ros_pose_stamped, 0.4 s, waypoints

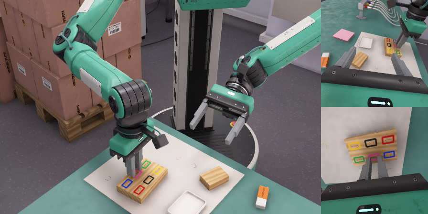R 703 -328 37, 0 0 -100, 75 -66 0, 15. L 672 -135 107, 69 -64 -34, -68 -74 0, 88. Camera 1404 -353 751, -79 10 -60, 13 99 0
right_pose: {position: {x: 0.7027, y: -0.3278, z: 0.0369}, orientation: {x: 0.912, y: 0.410, z: 0.000, w: 0.001}}
right_gripper: {position: 0.0152}
left_pose: {position: {x: 0.6716, y: -0.1349, z: 0.1067}, orientation: {x: 0.762, y: -0.296, z: 0.536, w: 0.211}}
left_gripper: {position: 0.0878}

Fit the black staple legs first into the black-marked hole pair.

right_pose: {position: {x: 0.7031, y: -0.3267, z: 0.0328}, orientation: {x: 0.912, y: 0.410, z: 0.001, w: 0.001}}
left_pose: {position: {x: 0.6715, y: -0.1349, z: 0.1067}, orientation: {x: 0.762, y: -0.296, z: 0.535, w: 0.211}}
